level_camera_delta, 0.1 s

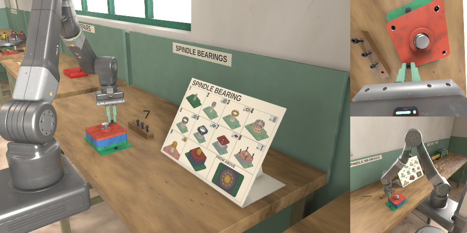R -272 503 1261, 0 100 0, -95 0 -33, 11. Base. Camera 576, -1 37 93, 100 2 0

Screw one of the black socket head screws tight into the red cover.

R500500500500501500515 B500500500
